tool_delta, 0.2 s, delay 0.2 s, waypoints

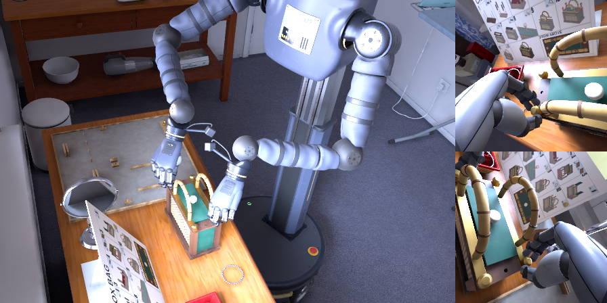R -81 1054 1024, 0 100 0, -36 0 -93, 13, tips 15 32 124, 24 60 126, 6 60 126, -10 40 66, -21 39 59. L 68 1055 892, 0 100 0, 45 0 89, 13, tips 15 -31 125, 24 -59 126, 7 -58 126, -10 -40 66, -22 -39 59. Base. Camera 1202, 6 67 74, 100 -9 0

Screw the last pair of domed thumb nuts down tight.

R500500500500500538487t502511497i499495498m500496497r500500495l500500497 L500500500500500559487t501492498i499505499m500502499r500499498l501500497 B500500500
